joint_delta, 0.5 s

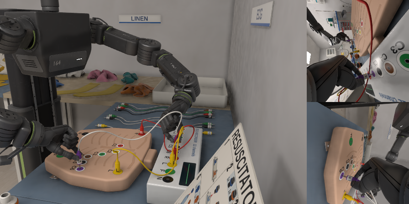R joints 45 87 -79 110 156 -36 -168, 416 -289 85, 71 33 -62, -42 91 1, 3, tips 14 28 104, 14 49 106, 6 37 56, -8 35 49, -18 34 45. L joints 76 4 -98 42 -29 48 31, 628 -106 104, 54 -55 -64, 71 70 0, 2, tips 13 -29 104, 13 -50 106, 5 -37 55, -8 -35 49, -18 -34 45. Torso joints 730. Base. Camera 883 -740 431, -44 85 -30, 89 46 0

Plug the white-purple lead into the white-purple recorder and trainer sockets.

R493493498492507503486497t500506498i501493498m500500500r500500499l500500500 L492494503486500503490499t500494498i501507498m500499500r500500500l500500500 B500500500
